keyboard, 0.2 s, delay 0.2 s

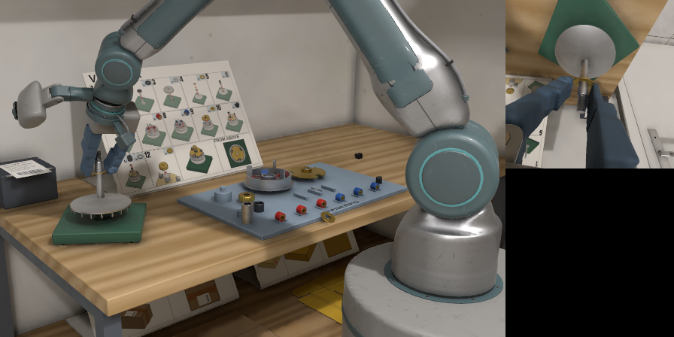R -308 335 1137, -35 86 37, -85 -13 -51, 29. Base. Camera 460, 0 28 96, 100 -1 0

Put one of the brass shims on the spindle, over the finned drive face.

> f9 x2
